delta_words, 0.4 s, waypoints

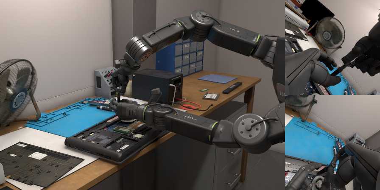R -88 311 1092, -6 100 1, -56 -4 83, 3, tips 15 28 89, 15 48 91, 5 38 53, -9 36 47, -18 35 43. L -85 340 1080, -36 0 93, 93 0 36, 23, tips 13 -22 105, 20 -57 106, 5 -57 105, -8 -34 55, -18 -33 50. Camera 450, 0 28 96, 100 0 0

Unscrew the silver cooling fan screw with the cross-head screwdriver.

R down 2 away 1 tipaway 0 close 3t502513493i503487493m500500500r501499501l501499501 L down 1 tipaway 0 open 1t500500500i500501500m500501500r500499500l500500500
